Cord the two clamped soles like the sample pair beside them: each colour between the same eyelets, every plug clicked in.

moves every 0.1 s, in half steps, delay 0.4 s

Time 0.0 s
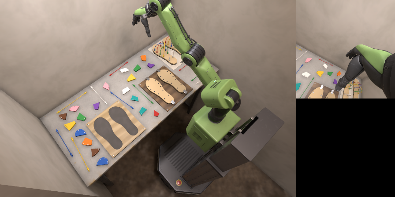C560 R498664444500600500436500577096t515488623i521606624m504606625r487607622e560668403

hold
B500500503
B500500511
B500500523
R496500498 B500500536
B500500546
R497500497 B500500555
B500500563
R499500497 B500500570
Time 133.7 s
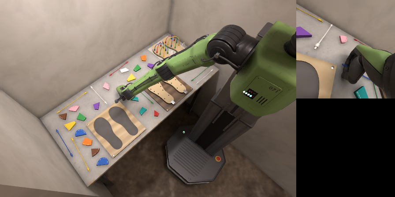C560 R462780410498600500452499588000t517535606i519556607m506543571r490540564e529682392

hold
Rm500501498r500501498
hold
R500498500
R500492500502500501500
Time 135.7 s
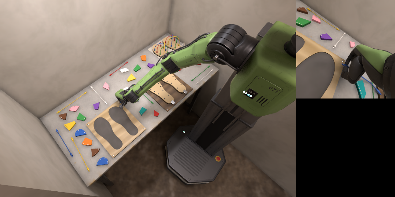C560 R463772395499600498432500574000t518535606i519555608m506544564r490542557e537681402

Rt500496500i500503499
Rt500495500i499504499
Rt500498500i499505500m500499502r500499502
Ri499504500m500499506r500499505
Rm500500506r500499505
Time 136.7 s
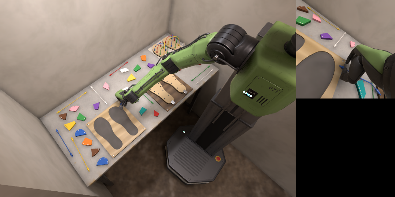C560 R463772395499600499432500574008t518530606i518563608m506544570r490541562e537681402

hold
R501502498500500500500
hold
hold
hold
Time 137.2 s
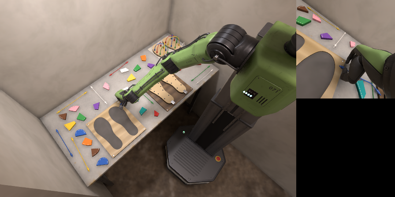C560 R463772395499600499432500574008t518530606i518563608m506543574r490540566e537681402

R501492498
R501484498502500501500
R500476500504500502500
R502474501503500503500
R503478499
R501484498501500503500
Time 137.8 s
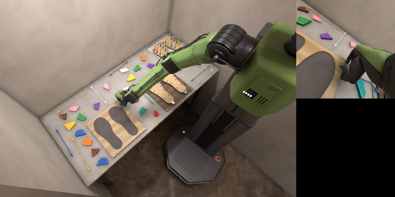C560 R463771395499600499432500574008t518530606i518563608m506543574r490540566e537680403

hold
R500498500
hold
hold
Rt500500501i500501502
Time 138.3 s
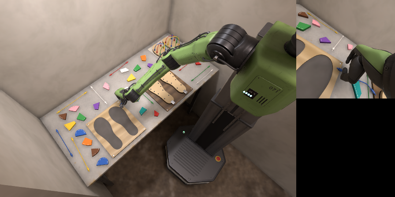C560 R463766395496600501432497574008t518530606i518563608m506543574r490540566e537678407

Rt500493509i498510511
Rt501478517i497525517
Rt498465516i497534514
Rt500466508i500528505
Rt497478500i500518498
Rt498490498i501507498
hold
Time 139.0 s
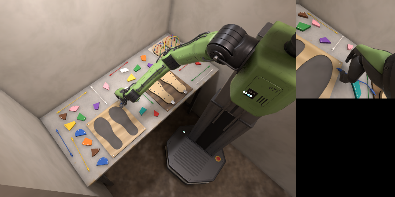C560 R464766395496600501432497574040t518510623i515588625m506543574r490540566e537678407

hold
hold
R504498500497498503500t500508501i500491501
R508496502494496504500t500512501i500489501
R511496505493496506500t500514501i500488501
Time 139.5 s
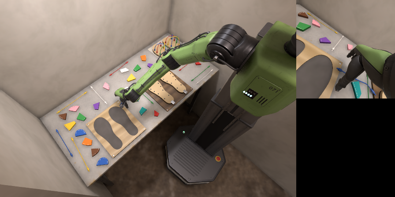C560 R464766395496600501432497574072t515488623i515605624m506543574r490540566e537678407

R511496505490496507500t500513500i500487500
R515494507487494509500t500513500i500486500
R517490506485492509500t500513500i500488500
R518490508486492507500t500513500i500488500
R518490508486494507500t500511500i500488500
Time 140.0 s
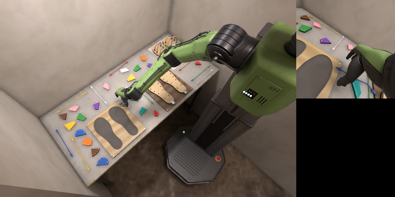C560 R465765395492600495430498572050t515503624i515591625m506543574r490540566e539676412

R515492507487494505500t500509500i500488500
R513492506489496504500t500508500i500489500
R508492506492496503500t500509500i500495500
R507494503493496501500t500499500i500499500
R505496503t500504499i500494499m500500499r500500499
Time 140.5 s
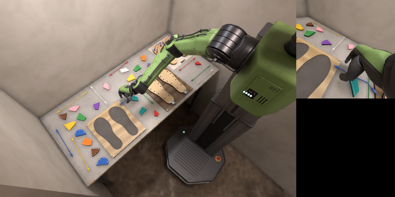C560 R469763397487597482426503567022t515520624i516571625m506543574r490540566e542669421

R504496502497498501500t500503500i500498500m500500501r500499500
Rt500504499i500498499m500501500r500499500
Rt500507499i500495499m500500498r500500498
Rt500501500i500499500m499500500r500501500
Rt500503499i500496499m500500499r500501499
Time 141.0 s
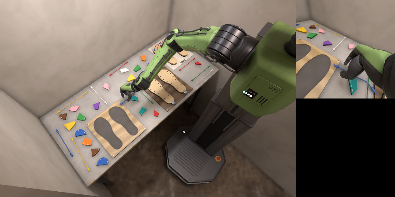C560 R471761398486596476424505565011t515527624i516562625m506543574r490540566e542665425

Rt500497501i500503501m500500502r500500502 B500500499
Rt500499501i499503501 B500500490
Rt500498501m500500501 B500500474
R503500503 B500500455
Ri500501500 B500500442
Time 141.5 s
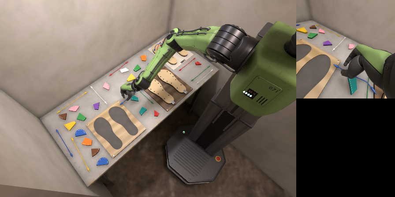C560 R471761398486596476424505565005t515532623i516560624m506544573r490541565e542665425

R502498505 B500500437
B500500439
B500500448
R499500497 B500500462
B500500481
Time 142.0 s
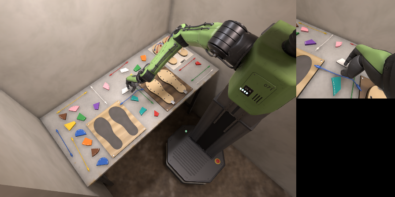C560 R481761421483596478435505576009t515530624i515564626m506544574r490540566e556665436

R497500497
R498500495
hold
hold
hold
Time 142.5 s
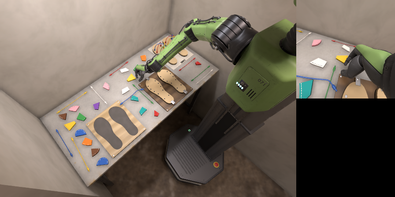C560 R490761436480596480445505583009t515530624i515564626m506544574r490540566e566665442

R489498486494498504500
R477498469488494508500
R467500452480492510500
R462504439475492515500
R459506432473492516500
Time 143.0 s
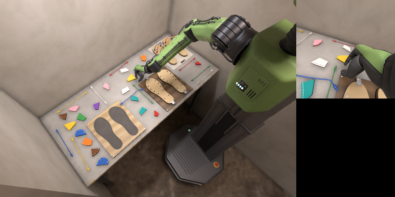C560 R489761434479595479444506583009t515530624i515564626m506544574r490540566e566665442

R459508431473492516500
R459514432472492518500
R461518436472494518500
R467522443474496514500
R472522452478498514500
